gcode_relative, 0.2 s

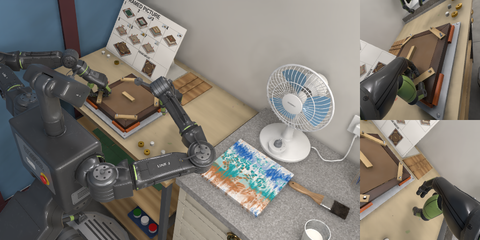R 491 -38 117, 0 0 -100, 94 34 0, 33, tips 15 23 124, 23 71 125, 6 71 125, -10 40 66, -21 39 60. L 385 269 34, 5 -4 -100, -68 73 -7, 7, tips 18 -31 106, 18 -62 109, 6 -45 62, -10 -43 56, -22 -42 51. Base. Camera -358 -825 1191, 55 46 -70, 70 -71 8

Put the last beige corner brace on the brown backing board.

T1 G91 G1 X0.0 Y0.0 Z0.0 A0.0 B0.0 C0.0 S33.7
T2 G91 G1 X0.0 Y0.0 Z0.0 A0.0 B0.0 C0.0 S14.9
T2 M100 (thumb) -0.5 6.3 0.6
T2 M100 (index) -0.6 -6.3 -0.6
T2 M100 (middle) 0.0 0.5 1.5
